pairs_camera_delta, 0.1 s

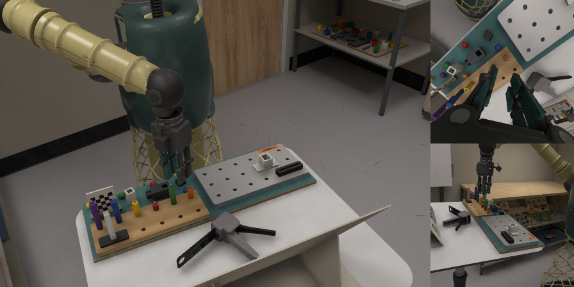R -94 69 996, 6 81 58, 85 26 -46, 28. Camera 785, -6 -81 -59

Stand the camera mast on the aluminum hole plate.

position x=-40 y=+12 z=-23 rotation rx=+1.0 ry=+7.6 rz=+5.7
